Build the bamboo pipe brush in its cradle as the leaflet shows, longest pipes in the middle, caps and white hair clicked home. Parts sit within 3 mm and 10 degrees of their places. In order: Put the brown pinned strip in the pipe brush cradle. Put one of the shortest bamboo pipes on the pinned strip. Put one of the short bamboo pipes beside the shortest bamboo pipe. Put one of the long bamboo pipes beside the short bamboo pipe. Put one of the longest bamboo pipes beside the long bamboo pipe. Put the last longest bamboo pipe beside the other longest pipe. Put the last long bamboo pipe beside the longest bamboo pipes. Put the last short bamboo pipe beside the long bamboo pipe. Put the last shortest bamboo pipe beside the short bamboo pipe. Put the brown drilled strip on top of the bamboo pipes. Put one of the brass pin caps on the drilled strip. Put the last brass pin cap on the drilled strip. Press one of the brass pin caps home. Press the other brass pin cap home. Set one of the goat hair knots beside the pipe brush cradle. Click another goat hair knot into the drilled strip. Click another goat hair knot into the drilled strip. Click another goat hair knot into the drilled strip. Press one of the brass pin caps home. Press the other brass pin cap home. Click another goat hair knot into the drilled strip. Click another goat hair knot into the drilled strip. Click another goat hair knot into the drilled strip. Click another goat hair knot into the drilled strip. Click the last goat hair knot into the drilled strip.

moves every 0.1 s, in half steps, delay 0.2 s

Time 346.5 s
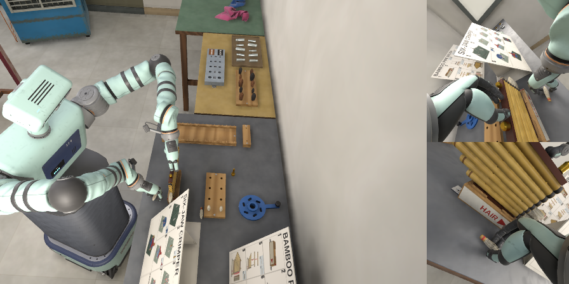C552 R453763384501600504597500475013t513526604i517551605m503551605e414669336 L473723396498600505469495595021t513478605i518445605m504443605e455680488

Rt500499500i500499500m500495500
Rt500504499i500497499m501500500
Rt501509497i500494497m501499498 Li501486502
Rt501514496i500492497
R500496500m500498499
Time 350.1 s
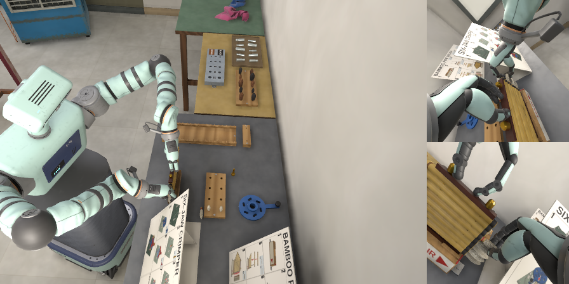C552 R472738370531595507595469495006t513528604i518547606m503547605e404667312 L473723396498600505468495595022t513478605i518443605m504443605e455680489

R499498497
Rt502514496i499490496 Li500489503
R500498500498500499500t503523490i499484492m501492496
R498498503497502501500t504527487i499481490m501491495
R499498506t504528487m501490495
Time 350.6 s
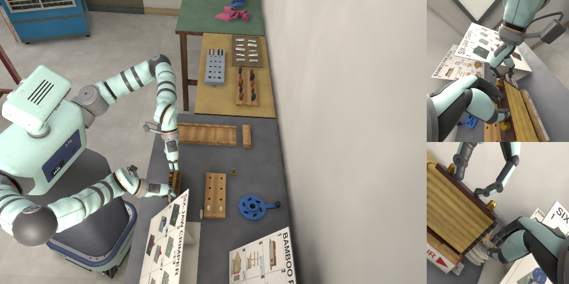C552 R472738370531595506595469494006t513528604i518547606m503547605e404666313 L473723396498600505469495595022t513478605i518443605m504443605e455680489

R499500506498502499500i497481491
R500498507
R501498510 Li501488501
R499498513
R498498515
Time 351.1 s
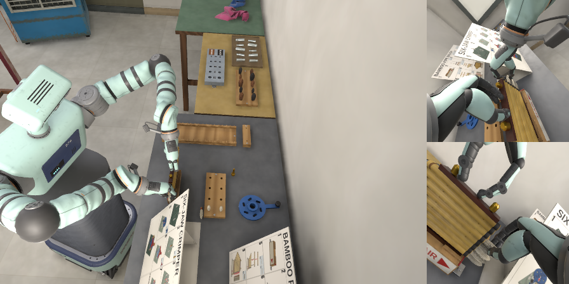C552 R472738372532595504595469493005t512529604i516547605m504546605e405665316 L473723396498600505469495595021t513478605i517444606m504443605e455680489

hold
Li502484502
Rt508528487i500482491
Li502484502
hold
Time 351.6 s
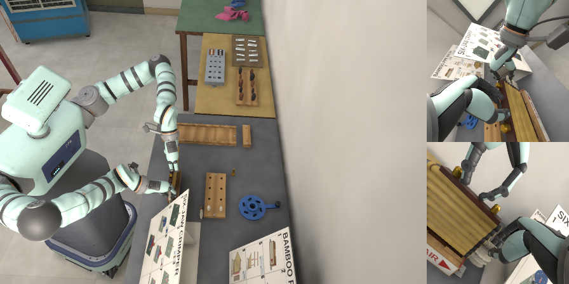C552 R472738373532595504595469493005t511529604i516546605m505546605e406665317 L473723396498600505469494595020t513478605i517446605m504443605e455680488

R499500502 Li501483502
R499498495
R498498492
R499498490502498501500 Li501484502
hold
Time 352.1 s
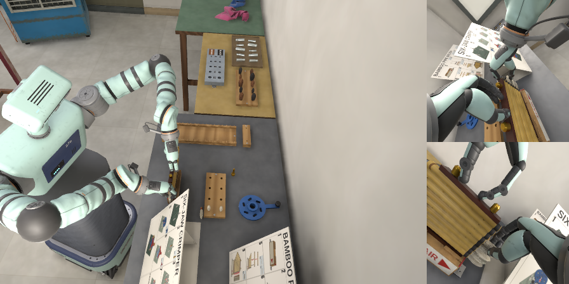C552 R472738372532595504595469494005t513529604i519546605m505546605e405665316 L473723396498600505468495595022t513478605i518444605m504443605e455680489

Li501487502
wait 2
Rt502515495i498491496m499495498
Rt499500500i500499500m500499500 Li501488501
Rt500499500i500501500m500501500
Rt500499500i501501500m501502500
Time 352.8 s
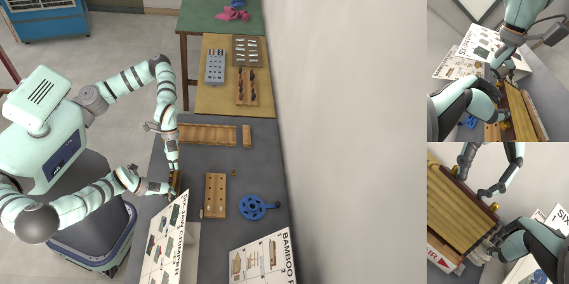C552 R472738372531595505595469494006t514528604i519547605m504546605e405666314 L473723397498600505469495595022t513478605i518442606m504443605e455680489

Rt500499499i500502499m501502499
Rt500498500i500502500m500503500 Li500488502
Rt499494500i500508500m500507500
Rt499496500i499507500m499507500
Rt499498500
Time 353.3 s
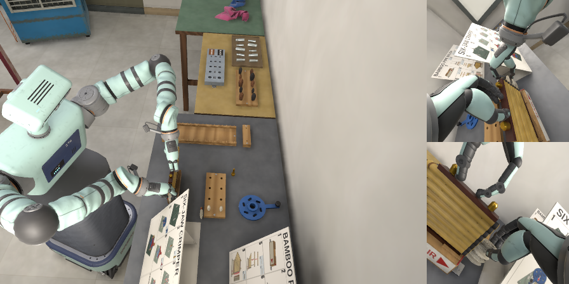C552 R472738371531595505595469494012t514525604i519550605m505549605e404666314 L473723396498600505469495595022t513478605i518443605m504443605e455680488

Rm499503500 Li501488502
R497488498 L498500499
R490470496 L498480499
R475454487 L509466494499496502500i501491501
R454448472e453460474 L525462490491486506500i500505499
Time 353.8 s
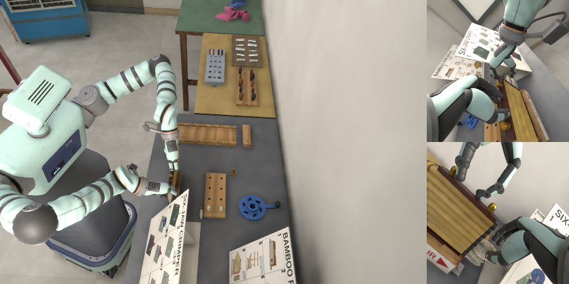C552 R472736371531595505595469494021t513522604i518556605m504556605e404665314 L473722397498600505469494595025t513478605i518437607m504443605e455680488

R437456457 L536476487485476509500i499510498
R431474441498500503500 L544494482484472511500i499510498
R436492428498496508500 L549504481481472512500
R446508420496490514500 L551510482481472512500
R455518416495486520500e427508443 L551510482481472512500i500501500
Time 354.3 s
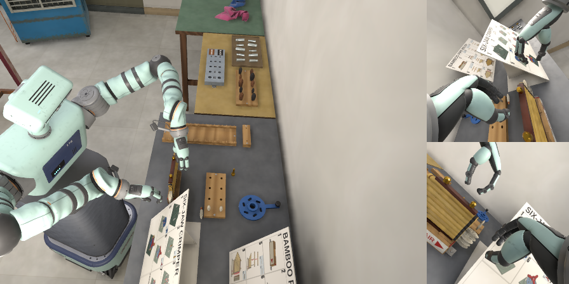C552 R458726360530595505595470495021t513522604i518556605m504556605e390657304 L482717393489599493452501588023t513478605i518442605m504443605e455680487

R463522414493482526500 L548510483481472512500
R470524416493482526500 L547508484481472512500
R474524421493482524500e454520467 L547510484481470512500e509514485
R477520434495486520500e467522473 L550510484479470511500e510512483
R483514455495490516500e483514485 L548510483479472511500
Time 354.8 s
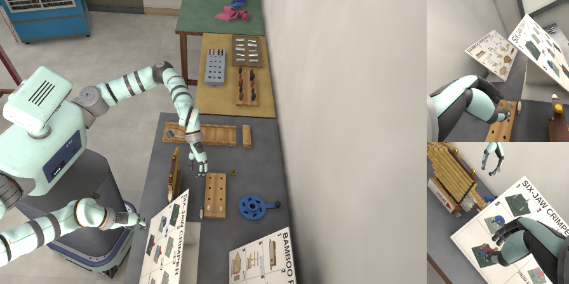C552 R447732337510599503599489510021t513522604i518556605m504556605e370659289 L496720387481594472430507571022t513478605i518444605m504443605e458684484

R489508472496492510500e494508494 L546516486481472512500
L543522487481472512500
R498498499499500502500 L541530487481470512500
L538542488481470512500
L533554488481472512500
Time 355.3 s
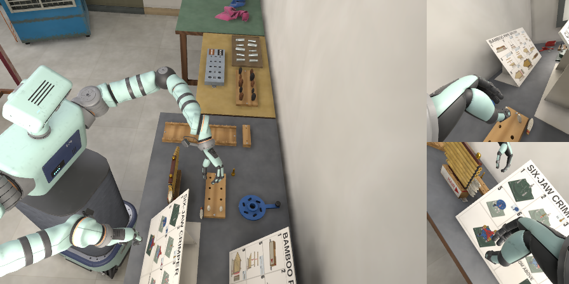C552 R444735328500600501598499518021t513522604i518556605m504556605e363662285 L509724382480585451413508549022t513478605i518444605m504443605e460688480

L530566490481472512500
L526572492481472512500
L522572490482472510500
L519562493483476508500
L512544496489482507500
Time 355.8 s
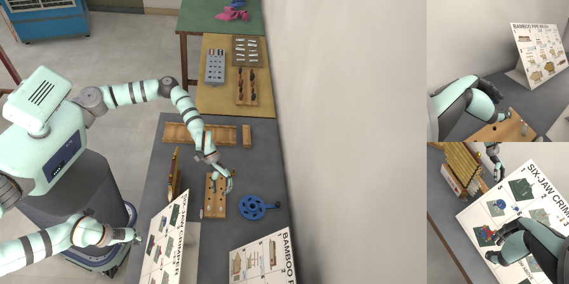C552 R444735328500600501598500518021t513522604i518556605m504556605e364662285 L519741378486572432403503523022t513478605i518444605m504443605e463697476

L505526496493490503500
hold
L497500501
hold
hold
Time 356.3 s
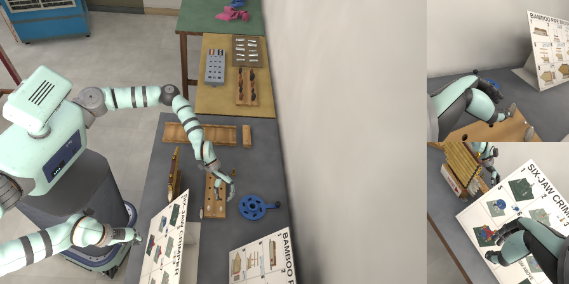C552 R444735328500600501598500518021t513522604i518556605m504556605e364662285 L522750377491567426401500512022t513478605i518444605m504443605e463705473

hold
hold
R496498502 L494496499
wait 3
L495510485
L493524473502498501500
L493526470e506520466
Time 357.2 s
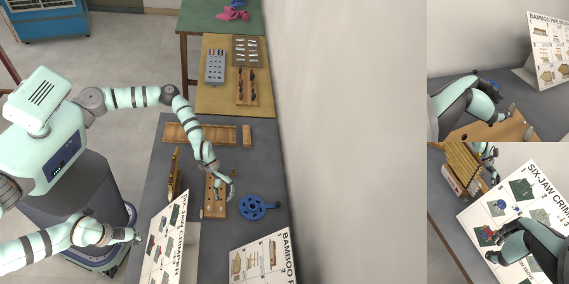C552 R443736328500600501598500518021t513522604i518556605m504556605e364662285 L522750376491567426401500512022t513478605i518444605m504443605e463706473

L494522475e504516470
L495512485
hold
hold
hold
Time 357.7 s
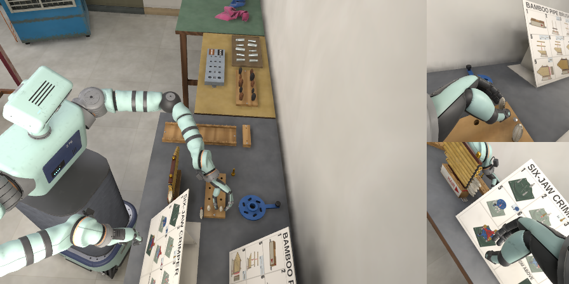C552 R443736328500600501598500518021t513522604i518556605m504556605e364662285 L521756370491567427401499512022t513478605i518444605m504443605e464710467

R499498502 Lt500497500i500503500m500502500
Lt500495500i500505500m500504500
Li500505500m500504500
Lt500495500i500505500m500504500
Lt500495500i500505500m500505500
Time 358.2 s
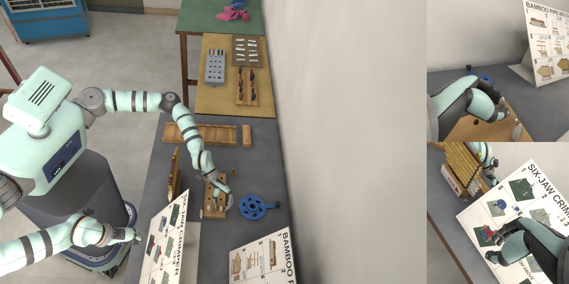C552 R443736328500600501598500518021t513522604i518556605m504556605e364662285 L521756370491567426401499512016t513475605i518447605m504446605e464710467

Li500505500
Lt499495500i500506500m500505500
Lt500499500i500502500m499500500
Lt500494498i500503498m500501499
Lt501489496i500505497m500502498
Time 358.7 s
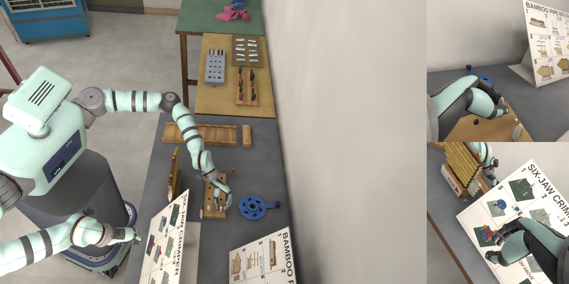C552 R443736328500600501598500518021t513522604i518556605m504556605e364662285 L521756370491567426401500512007t513471605i518453606m504451606e464710467

L497494501t501486495i499507497m500504498
L497474501
L495450501501500498500i499508497m500505498
L487426502509502496500t501489496
L481410505518502497500t500491497i500506498
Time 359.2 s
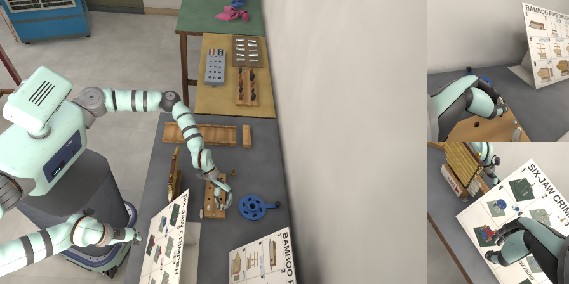C552 R444736328500600501598500518021t513522604i518556605m504556605e364662285 L521753370491567427401500511004t513468604i517453605m503450605e464709467

L474406505528502496500t500493498m501504499e498420492
L468408506534504495500t500491497e494418487
L465408507536504494500t500490497i500506498m501505498
L463410508536504494500t500489496
L453422508536504494500m500507497
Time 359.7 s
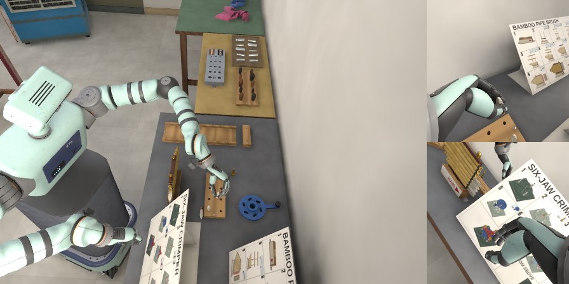C552 R443736328500600501598500518021t513522604i518556605m504556605e364663285 L516732371493580441401501513003t513468604i518455605m504450605e464691468

L442430511538504495500
L429444513538504495500
L416458514535504496500
L405472514534504495500
L399484516534504495500e474444482
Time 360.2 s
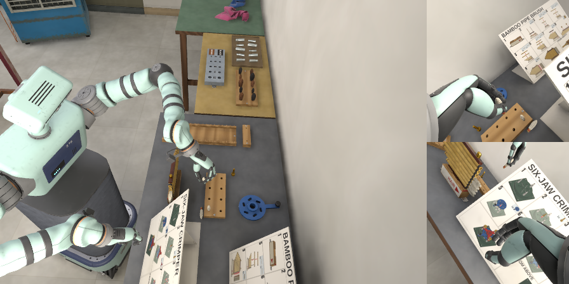C552 R443736328500600501598500518021t513522604i518556605m504556605e364662285 L500712375498597474402502518002t513467604i518456605m503450605e459673464

L396492516533502497500
L395496518532502498500
L396508516530504497500
L401522517530504497500
L416546514527502498500
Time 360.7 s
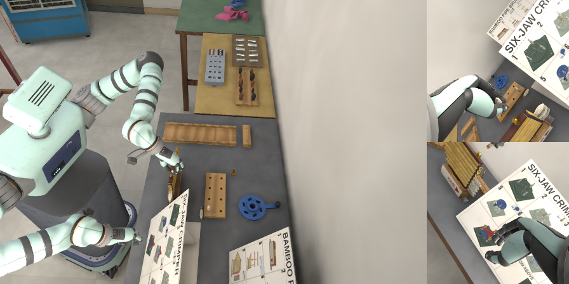C552 R443736328500600501598500518021t513522604i518556605m504556605e364663285 L476710380502600500402502521002t513467604i518456605m503450605e452658460

L434570511523500497500
L460588508517500499500
L481596505512502500500t500491497m501508496
L490602505509502501500
L492600505507500500500
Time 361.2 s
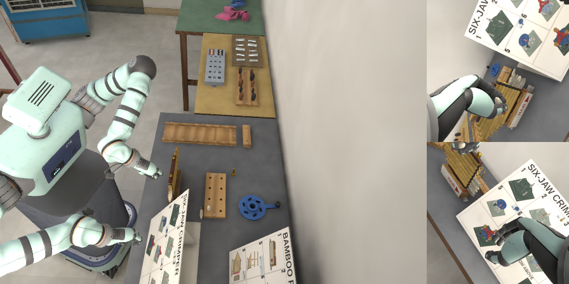C552 R443736328500600501598500518021t513522604i518556605m504556605e364663285 L456728384506597523403501523001t514467604i518456604m503450606e448653447

L491596504505500499500e525560452
L492590502505502499500e523564455
L495572501e519554469
L496550500
L497534498500500500500
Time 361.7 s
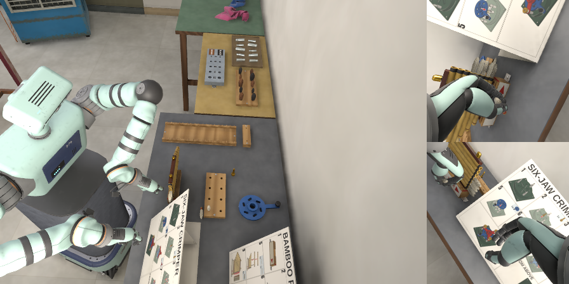C552 R443736328500600501598500518021t513522604i518556605m504556605e364663285 L454753385507595529403500524001t514467604i518457604m504450605e453667433

L497522498
L496512500
L499504502
hold
hold
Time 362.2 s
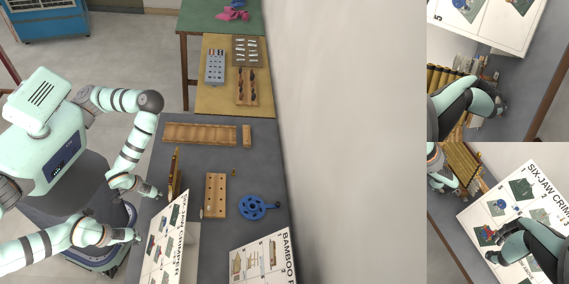C552 R443736328500600501598500518021t513522604i518556605m504556605e364662285 L454762384507595530403500524000t514467604i518457604m504451604e454673428

Rt500499500i499501500m499501500 Lt499493497i499501499m500505498
Lt500498500i500501500m500502500
Lt500501500i500499500m500499500
Lt500502500i501498500m500498500
Lt500509501i500490501m500490501
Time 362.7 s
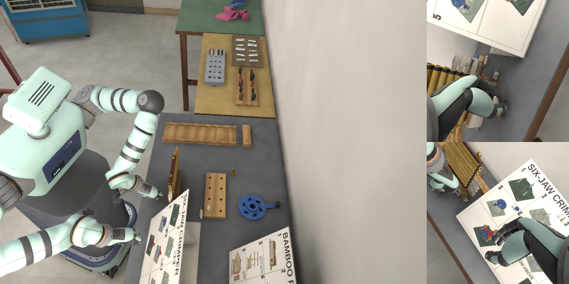C552 R443736328500600501598500518023t513522604i517557605m503557605e364663285 L454763384507595530403500524000t514466604i518456604m504453604e455674428

Lt499510501i500489501
Lm500495501
Li500495500
hold
hold
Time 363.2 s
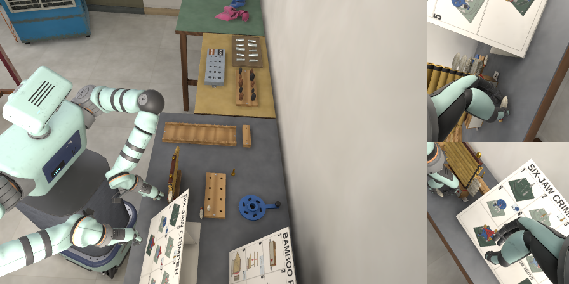C552 R443736328500600501598500518023t513521604i517557605m503557605e364663285 L454762384507595530403500524019t513476605i518446605m504444605e455674428

L499492502
L499474502
L498452503
L499428509498508503500
R499498506 L502412513497520505500
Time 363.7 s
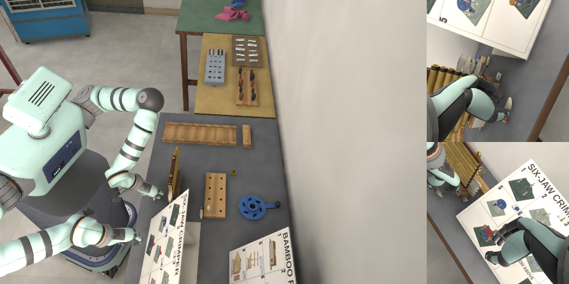C552 R443736328500600501598500518023t513521604i517557605m503557605e364663285 L454759384507595530403500524020t513477605i518444605m504444605e454672429

R501502524500504500500 L506408518496528507500
R506506544500510500500 L506412520495530509500
R511512566500516500500 L506412520494532510500e505492604
R513516583500520500500 L506412520494534510500
R514518593501520498500 L510420522494534510500
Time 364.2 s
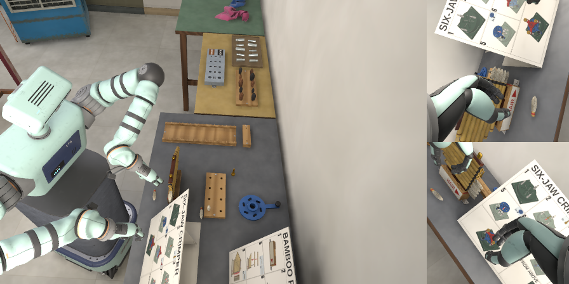C552 R445737334500600501599500512023t513521604i517557605m503557605e368661287 L455736387507597524411496545020t513477605i518444605m504444605e454661449

R514518595503522499500 L512428519492534509500
R514520595503522499500e589492585 L518444516494534510500
R514520595503522499500e581492594 L524462515494534510500
R514520595503522499500 L531478514494534510500
R514518593503522499500 L535488512494534510500
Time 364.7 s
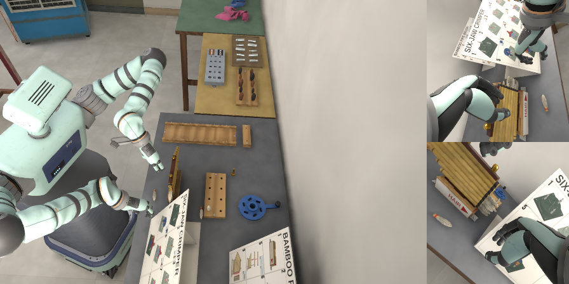C552 R449743360500600502600500492023t513521604i517557605m503557605e391657305 L459717392505599516431492572020t513477605i518444605m504444605e453663474

R513518586503520499500 L538492511493534507500
R510520576501518498500 L536492510493534507500
R505524550501512498500 L533496511495532509500
R501524522 L530502509495528509500
R500514504 L518516502495518504500
